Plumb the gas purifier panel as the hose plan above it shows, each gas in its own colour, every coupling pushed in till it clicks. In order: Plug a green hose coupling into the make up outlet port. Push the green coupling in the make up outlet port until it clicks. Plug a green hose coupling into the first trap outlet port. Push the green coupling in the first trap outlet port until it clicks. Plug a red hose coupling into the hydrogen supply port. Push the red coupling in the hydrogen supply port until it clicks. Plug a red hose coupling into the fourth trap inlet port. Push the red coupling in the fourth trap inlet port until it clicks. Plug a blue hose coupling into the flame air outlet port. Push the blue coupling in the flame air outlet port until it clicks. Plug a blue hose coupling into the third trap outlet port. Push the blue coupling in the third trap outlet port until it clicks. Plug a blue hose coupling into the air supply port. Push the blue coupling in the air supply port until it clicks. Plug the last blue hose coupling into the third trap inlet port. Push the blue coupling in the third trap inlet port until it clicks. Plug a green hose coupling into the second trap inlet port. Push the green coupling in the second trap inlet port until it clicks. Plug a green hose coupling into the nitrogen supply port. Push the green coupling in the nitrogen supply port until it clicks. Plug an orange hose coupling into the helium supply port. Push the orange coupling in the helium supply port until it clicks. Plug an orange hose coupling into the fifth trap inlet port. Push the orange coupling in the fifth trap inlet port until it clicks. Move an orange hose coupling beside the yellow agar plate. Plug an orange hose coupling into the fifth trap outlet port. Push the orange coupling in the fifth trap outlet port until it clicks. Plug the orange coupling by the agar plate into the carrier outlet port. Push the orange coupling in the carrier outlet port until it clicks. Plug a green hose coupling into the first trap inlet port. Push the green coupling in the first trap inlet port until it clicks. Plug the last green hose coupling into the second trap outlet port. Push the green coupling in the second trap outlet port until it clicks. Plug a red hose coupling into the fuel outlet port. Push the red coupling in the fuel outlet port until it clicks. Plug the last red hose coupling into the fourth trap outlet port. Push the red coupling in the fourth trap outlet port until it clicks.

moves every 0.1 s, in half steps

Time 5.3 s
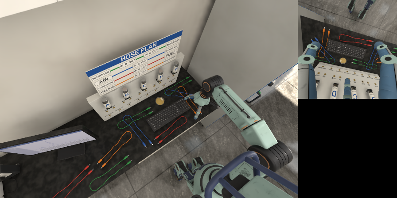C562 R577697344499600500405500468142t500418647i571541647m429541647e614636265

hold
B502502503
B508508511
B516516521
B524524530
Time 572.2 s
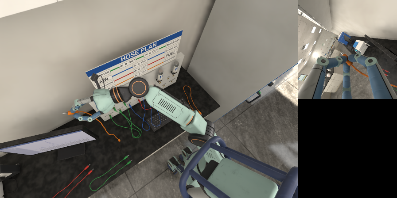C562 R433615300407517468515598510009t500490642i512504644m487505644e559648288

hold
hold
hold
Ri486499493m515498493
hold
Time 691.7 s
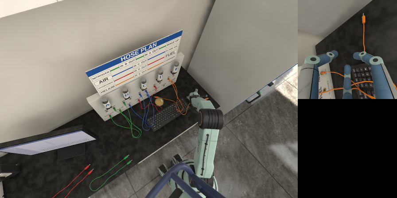C562 R607768402532575558469566432039t500466647i521513647m479512647e576657308

R564514508506536494500t500507499i498499499
R558518508506536494500t500504498i492495497m508496497
R556518510508536496500t500505500i499499500m501500500
R552520512508536496500t500506499i494496498m506496498
R548524512508536494500t500511496i489494494m511493494
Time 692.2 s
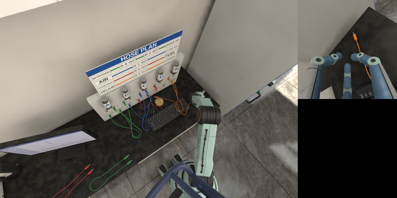C562 R622772404551571549452571448026t500476646i517510646m484510646e579666316

R542526510508536494500t500501500i502502501m497501501
R540530508508536496500
R536534504506538496500
R532538500504536496500t500498501
R526546498504532498500
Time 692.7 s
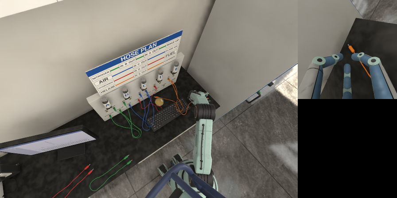C562 R635781406569566530440575474027t500479646i518511646m481510647e580680325

R522552494502526498500i501500500
R514542494500516498500
R508528496500508498500
R504516498
R502508500
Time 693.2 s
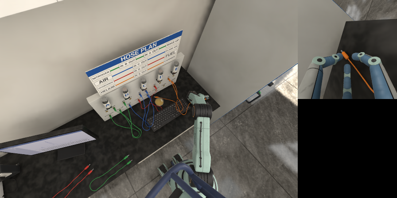C562 R639791404574565521438576483028t500478646i519511647m481511647e581690330

R500502500498500500500
hold
R500500500
hold
hold
R516508516
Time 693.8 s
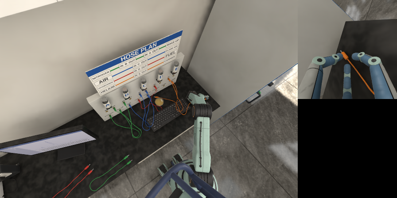C562 R639791404574565520438576483028t500478646i519511647m481511647e582690330

R530516530500498500500
R538520536
R536520534502498500500
R520520520
R506520506
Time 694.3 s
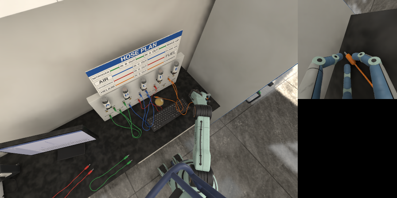C562 R647797412573565521438576482028t500478646i519511647m481511647e587701333

R500518500500498500500
R500514500t500501500i499500500m501500500
R500512500t500503499i495498498m505498498
R500512500t500507497i491496496m509497496
R502510500t500509496i487495494m513495494
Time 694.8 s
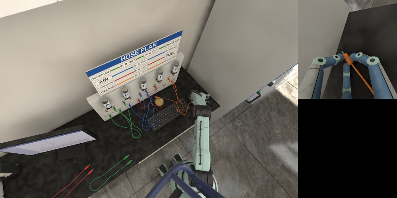C562 R647799412573565522438576482018t500481645i515506644m485506644e587703334

R502508500t500508497
R500506498i491498497
R500506498
R500508500m509499497
R500510500
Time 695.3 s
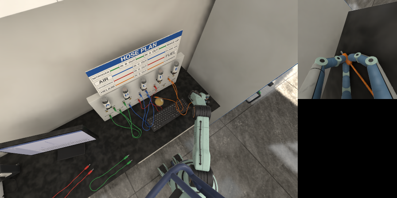C562 R647800412573565522438576482010t500487643i513503643m487503643e587704334

Rm509500497
R502506498i491501497
R502500498t500503498m508501497
R502492500
R502478500t500503499
R500466500t500501500i491499496m509499496
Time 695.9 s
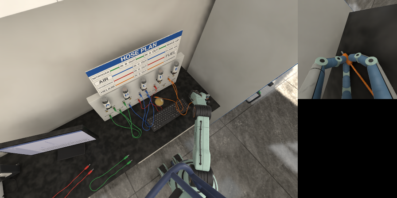C562 R647798412573565521438576482009t500489642i513504644m487504643e587702334

R500460500m510499496
R500462500
R500474500
R500490498
R500496500
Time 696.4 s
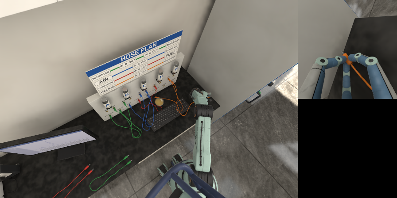C562 R647791412573565521438576482009t500489642i513504644m487504644e586696332

hold
Ri490499496
hold
R500496500i489498495m512498495
R496476498t500501500i488497494m513498494
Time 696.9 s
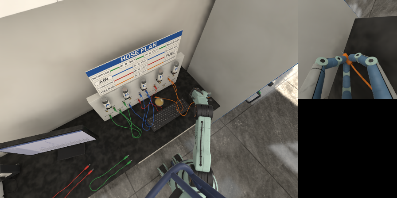C562 R647790412573565521438576482009t500489642i513505644m487504644e586696332

R490450494500498500500
R480424490500496500500
R470406486500494500500i487497493
R460400482500492500500
R454406480498492500500
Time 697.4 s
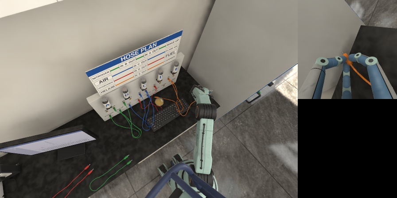C562 R641772409572565525439576480009t500489643i513504644m487504644e582678324

R450408480498490500500
R448408478500488498500
R446410476500488498500
R444412478500486498500
R442414478500486498500
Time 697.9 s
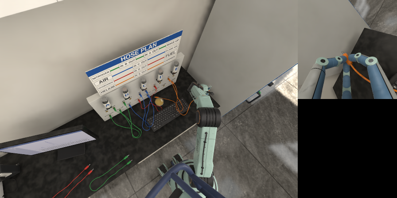C562 R625744403569563534443577472009t500489643i513504644m487504644e574658309

R440412476500484496500
R442414478500484496500i487498494
R444414478502484496500i487498493m513498493
R444412480502484496500
R444410480502486496500
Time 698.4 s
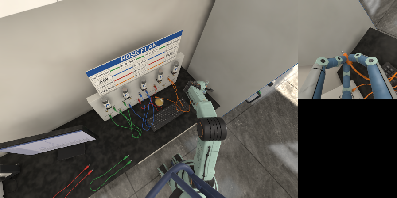C562 R609720397566560546451580465009t500489643i513504644m488504643e568645290

R444410480502490498500m513499494
R446410484502492498500
R448408486500494498500
R450408486
R452406486500500498500
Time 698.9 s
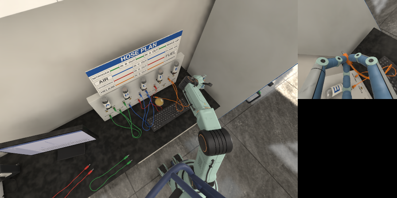C562 R594694393563558551455581463009t500489643i513504643m488504643e566638277

R454404488502502498500
R458402490502502496500i486498493
R460402492502500496500
R466406492504498496500m514499493
R472412494504498496500
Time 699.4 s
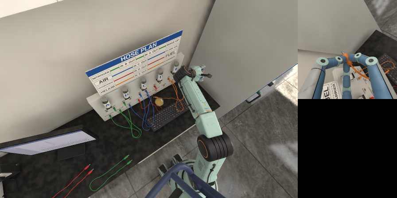C562 R584670390565556552457583464009t500489643i513504643m488504643e564637273

R478424496504496496500
R484440498504494498500
R488450498504494498500
R492456498504496498500t500499500i486499493
R494464498504496498500
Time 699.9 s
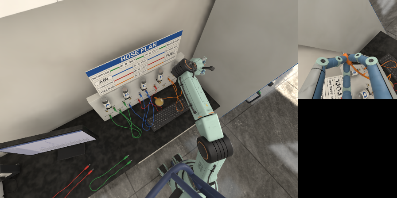C562 R578651389564552557461585465009t500489643i513504643m488505643e564637272

R494470500502496498500
R496472500502496498500
R496476500502496498500
R496474498504496498500
R496476498504496498500
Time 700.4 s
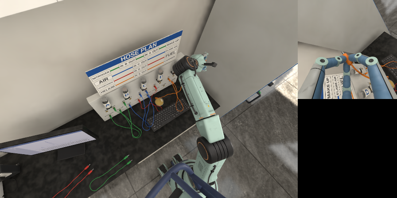C562 R577643389562549561464587466009t500489643i513505643m488505643e564637272

R496476498502496498500
R496474500502496498500
R498474500502496498500
R498476500502496498500
R498474500504496498500
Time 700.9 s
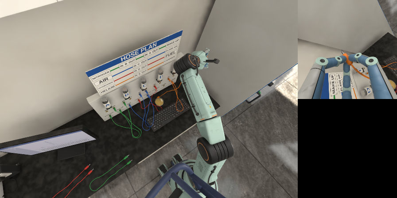C562 R576637388561547564467588466009t500489643i513505643m488505643e564637271

R498476500504496498500
R498474498502496498500i485498493
R498472498502496498500
R498470500504494500500
R498464500506492500500t500500501
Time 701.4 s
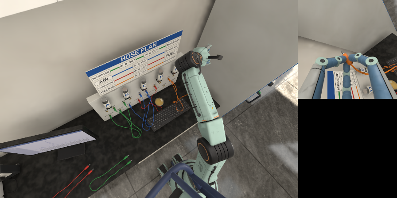C562 R576628388558545568469590468009t500489643i513505644m488505643e564637271

R498454500508492498500
R498446498508492498500
R498450500508492498500
R500462500506492498500
R500480500
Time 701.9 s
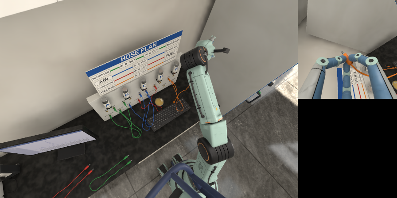C562 R575616388554539575473592471009t500489643i513505644m488505643e564637271

hold
R500500500
hold
Rm514498493
hold
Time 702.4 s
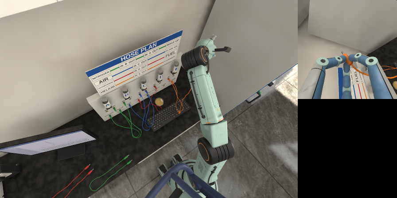C562 R575615388553539575474592471009t500489643i513505644m488505643e564637271

hold
hold
hold
hold
hold
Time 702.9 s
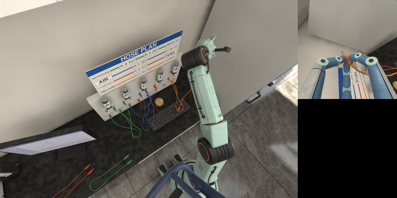C562 R575615388553539575474592471009t500489643i513505644m488505643e564637271

hold
hold
hold
hold
hold
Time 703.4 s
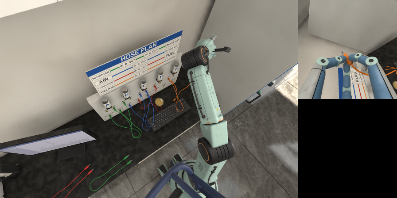C562 R575615388553539575474592471009t500489643i513505644m488505643e564637271

hold
hold
hold
hold
hold
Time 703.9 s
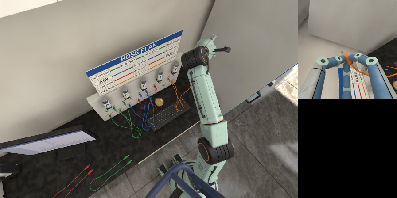C562 R575615388553539575474592471009t500489643i513505644m488505643e564637271

hold
hold
hold
hold
hold
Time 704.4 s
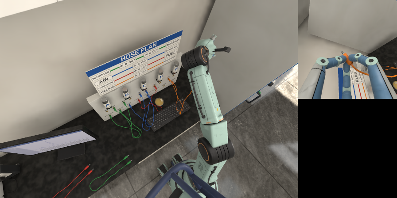C562 R575615388553539575474592471009t500489643i513505644m488505643e564637271

hold
hold
hold
hold
Ri485498492
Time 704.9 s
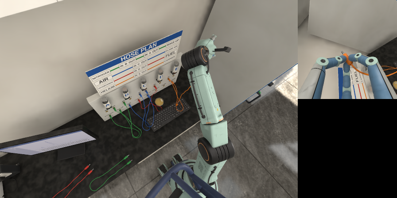C562 R575615388553539575474592471009t500489643i513505644m488505643e564637271

hold
hold
hold
hold
hold
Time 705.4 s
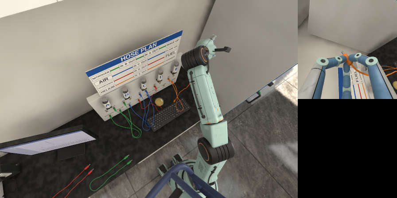C562 R575615388553539575474592471009t500489643i513505643m488505643e564637271

hold
hold
hold
hold
hold
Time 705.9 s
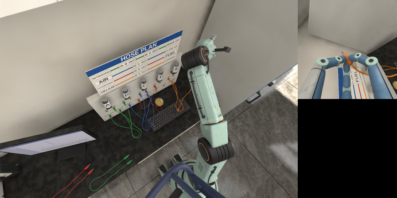C562 R575615388553539575474592471009t500489643i513505643m488505643e564637271

hold
hold
hold
hold
hold
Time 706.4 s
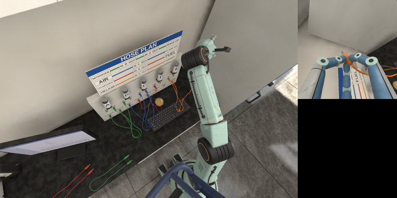C562 R575615388553539575474592471009t500489643i513505643m488505643e564637271

hold
hold
hold
hold
hold
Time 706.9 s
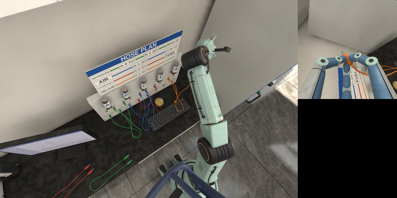C562 R575615388553539575474592471009t500489643i513505643m488505643e564637271

hold
Ri485499493
hold
hold
hold
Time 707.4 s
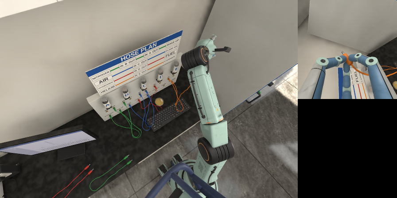C562 R575615388553539575474592471009t500489643i513505644m488505643e564637271

hold
hold
hold
hold
hold
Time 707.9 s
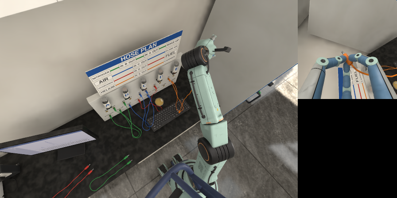C562 R575615388553539575474592471009t500489643i513505644m488505643e564637271

hold
hold
hold
hold
hold
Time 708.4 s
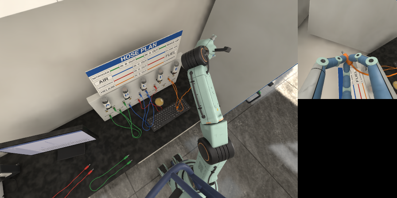C562 R575615388553539575474592471009t500489643i513505644m488505643e564637271

hold
hold
hold
hold
hold
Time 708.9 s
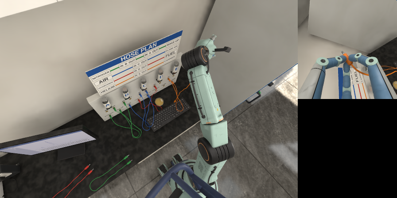C562 R575615388553539575474592471009t500489643i513505644m488505643e564637271

hold
hold
hold
hold
Rm514499493
